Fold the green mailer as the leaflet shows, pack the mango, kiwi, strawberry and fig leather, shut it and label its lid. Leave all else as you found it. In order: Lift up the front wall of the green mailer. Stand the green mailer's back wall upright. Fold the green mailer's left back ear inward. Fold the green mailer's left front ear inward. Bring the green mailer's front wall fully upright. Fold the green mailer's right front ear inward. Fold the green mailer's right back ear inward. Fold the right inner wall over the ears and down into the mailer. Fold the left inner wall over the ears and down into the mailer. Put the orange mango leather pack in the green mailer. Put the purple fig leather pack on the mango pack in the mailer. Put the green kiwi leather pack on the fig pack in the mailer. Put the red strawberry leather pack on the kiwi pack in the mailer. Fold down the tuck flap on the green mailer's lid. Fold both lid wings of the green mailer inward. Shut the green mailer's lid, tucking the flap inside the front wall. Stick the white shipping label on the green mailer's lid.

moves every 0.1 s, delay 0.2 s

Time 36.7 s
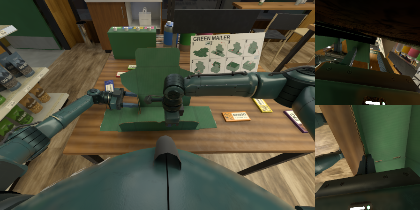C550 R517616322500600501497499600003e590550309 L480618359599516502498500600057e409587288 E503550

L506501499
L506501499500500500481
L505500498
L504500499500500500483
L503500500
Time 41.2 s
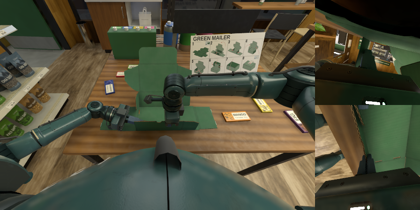C550 R517616322500600501498499600003e590550309 L489621326595528486513505599000e396585274 E503550

L469500513500501500528
L470500511
L473500510e496492502
L484500506
L494501502
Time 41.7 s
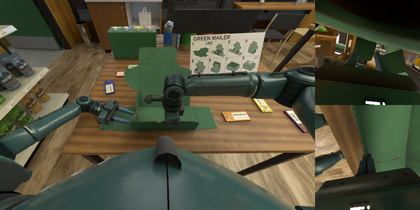C550 R517616322500600501497499600003e590550309 L472621334595528486514505599044e394583275 E503550

hold
hold
hold
hold
L500489504501495496514
L500477507502491493528
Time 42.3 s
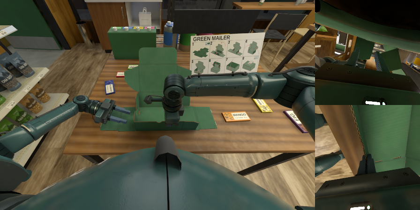C550 R517616322500600501497499600003e590550309 L469621335595528486514504599044e393582276 E503550

L499472508502490491500
L500473508502491491529
L502476511501494494500
L506479513500497497525
L510482515
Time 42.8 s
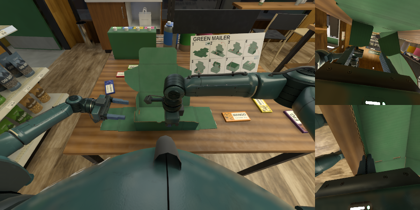C550 R517616322500600501497499600003e590550309 L469609338599516501499500600080e390581270 E503550

L514485515500500500514
L524495515500500500500
L532504513
L523510508
L508512503500500500490
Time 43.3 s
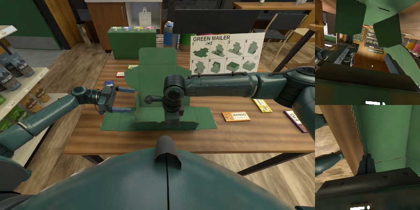C550 R517616322500600501497499600003e590550309 L478603346599515502498500600107e393581276 E503550

L500511498e499501498
L500508494500499500480
L500506492
L500508489499500501484
L500509490
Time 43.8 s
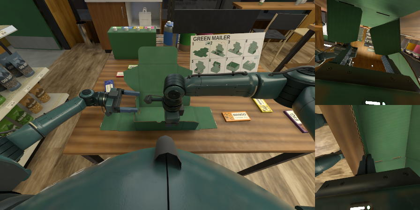C550 R517616322500600501497499600003e590550309 L482606346599514503497499600085e397584278 E503550

L500510491498500501484
R501506499 L499511493
R501505499 L499512495
R501503500 L499515498
R501502500 L499517500498500501500
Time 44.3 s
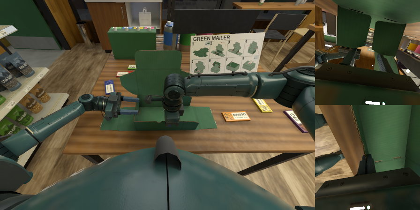C550 R517616322500600501497499600003e590550310 L482608342599514503497499600060e395585275 E503550

L499518500
R501502500499500500500
hold
hold
L499518501
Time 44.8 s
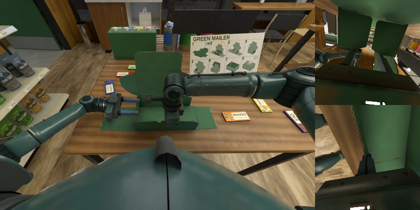C550 R517616322500600501497499600003e590550310 L483609341599511502498498600059e396586274 E503550

hold
L499518502
R501502500499500500515
hold
hold
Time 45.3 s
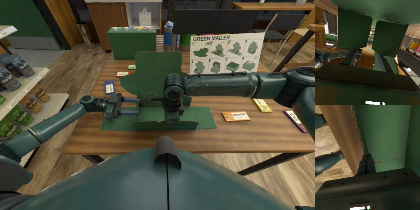C550 R517616322500600501497499600003e590550310 L483609341599511502498498600059e396586275 E503550

hold
R499499502
R499488502
R499476501
R500470501
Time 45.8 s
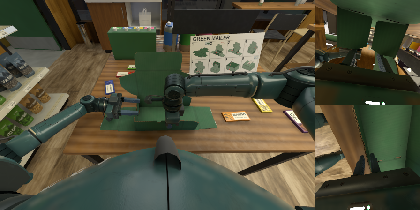C550 R517616322500600500497500600018e590550310 L483609341599511502498498600059e396586275 E503550

R501472501500501500500
R507485497499507503500
R515498492499513507500
R519504489498515509500
R519504489498516509500
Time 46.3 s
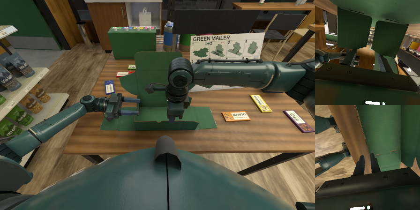C550 R519603320496600500505500600018e593544309 L483609341599511502498498600059e396586275 E503550

R518504489497516508500
R519505489497516508493
R520511494496515509500e532505472
R522519499496515509492
R523524502495516508500
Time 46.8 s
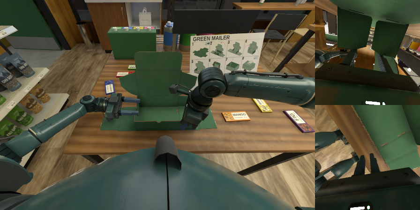C550 R529605314480598500533507594011e611548298 L483609341599511502498498600059e396586275 E503550

R523525502495516508495
R523525503495515508500
R522523505494515507500
R511515515492514506500
R500507526491512506500
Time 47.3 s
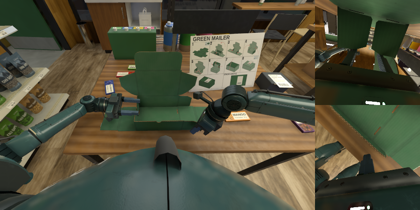C550 R541616314466594500555520581000e625553281 L483609341599511502498498600059e396586275 E503550

R495504531490512505500
R494503529489512505500
R491502525490513505500
R488501521491514505500
R484501516490515506500
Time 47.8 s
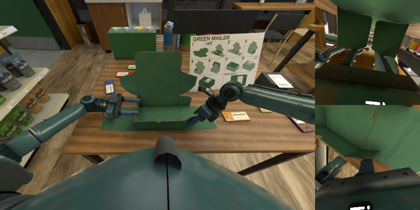C550 R542621326455589492570541558000e623557283 L483609341599511502498497600059e396586275 E503550

R482501512490515506500e491504509
R480501508490515506500
R478501504490514505500
R476501498489514505500
R475501493489513506500
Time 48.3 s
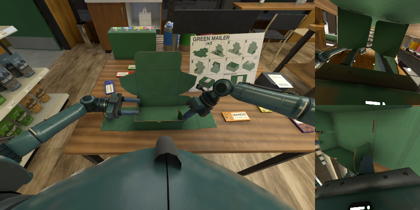C550 R533621332444582490577557528000e618560288 L483609341599511502498497600059e396586275 E503550

R475501487490510508500
R479501484492508509500
R488501489
R497502496498501502500
hold
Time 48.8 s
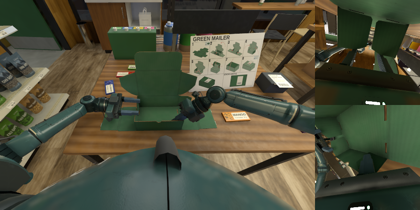C550 R521621326432573489573569502000e616564288 L483609341599511502498498600059e396586275 E503550

hold
R500502500
hold
R502502502
R514502511500500504500
R529502521502502508500
R538502521503503509500
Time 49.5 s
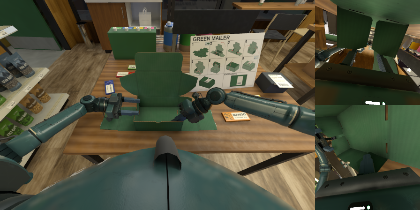C550 R521621326431572489572569502000e616565287 L483609341599511502498498600059e396586275 E503550

R541502517504504509500e516501478
R540501519504505509500e512501482
R537501524503504508500e505504489
R534501528502503508500e498506498
R531501531501503508500
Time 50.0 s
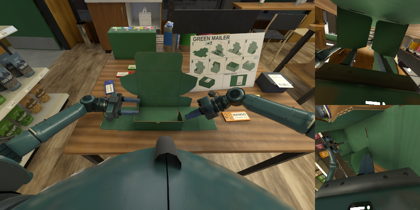C550 R540621336420560498560580502000e623567277 L483609341599511502498498600059e396586275 E503550

R520501532501502506500
R510501534500501504500
R503501535500500503500
R501502535500500503500
R499502534
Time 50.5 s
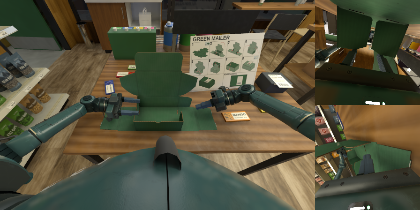C550 R553621352413549502549587501000e618571282 L483609341599511502498498600059e396586275 E503550

R496502532
R489502520
R482502508500501499500
R479502501500502499500e503501498
R479502498e505501496
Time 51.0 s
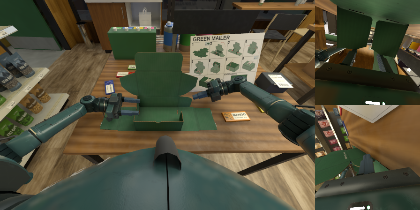C550 R551621367412547502547588502000e602572295 L483609341599511502498498600059e396586275 E503550

R486502489501502500500e515502487
R492502478501503500500
R496502472501503500500
R495502471501503500500
R490502475503505500500
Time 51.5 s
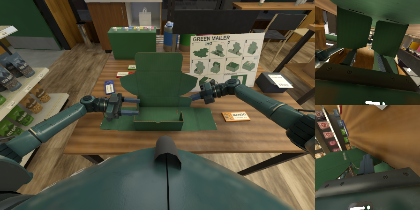C550 R542621362412547506548588501000e609573290 L483609341599511502498498600059e396586275 E503550

R484503478504508499500
R477502484504509499500
R473502491504509499500e506498494
R471501500504508499500e499498504
R471501507504506499500e493499511
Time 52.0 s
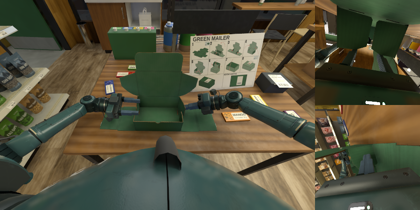C550 R537621350414548518548587501000e619574277 L483609341599511502498498600058e396586275 E503550

R472501515503505499500e487500517
R476501519502504499500e485500519
R486501514e490500513
R498502505e498500503
R512501495499498501500e507501491
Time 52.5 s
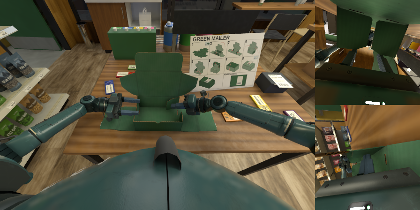C550 R521621353418547533550586501000e615573283 L483609341599511502498498600059e396586275 E503550

R522501486497495501500
R529502486496494500500
R532502491496494498500
R533502495496494497500
R530501496497494497500
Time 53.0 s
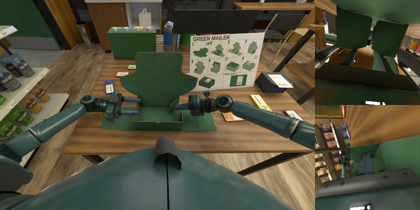C550 R528621349416548527550587501000e619573279 L483609341599511502498498600059e396586275 E503550

R519501498
hold
R500502501499500500500
hold
hold
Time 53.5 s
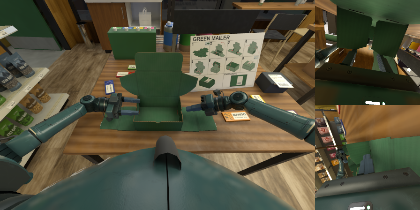C550 R540621347416552519553585502000e623570275 L483609341599511502498498600059e396586275 E503550

R515492497497497496500
R530483492495495491500
R538478490494495489500e516470494
R537480489493494489500e513472495
R537483490493494489500 L495517501497500501500
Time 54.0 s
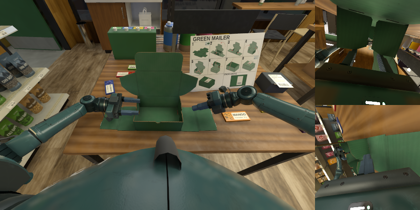C550 R549616344420559512560580501000e626566274 L483609341599511502498498600059e396586275 E503550

R537490492494494489500 L493517502497500497500
R537502495496496488500 L491517502498500495500
R536513497498499488500 L491517502497500495500
R532524499499500488500 L492517502497500496500e510512497
R526532501499500489500 L493517502497500497500e511512496
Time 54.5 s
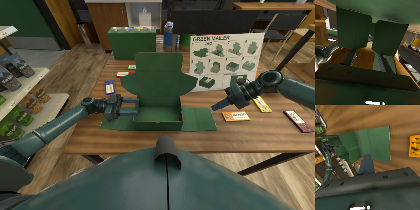C550 R569611339434575500575566500000e631555271 L481609341600501500500497600059e398589275 E503550

R516538503 L494517502497500499500
R507538502500500498500
R496525501
R489509502
R485501502
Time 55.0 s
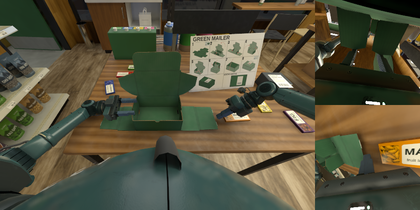C550 R579628339444583500583556499000e630558271 L479608341600492498501497600059e402592274 E503550

R485499502 L501517501496499505500
R485494502500500501500 L507518501496499509500
R492489502499500502500 L515518501497499514507
R495486502499500502500e502493500 L519519501497499517500
R493484502500500503500e503492499 L518520500497499517500
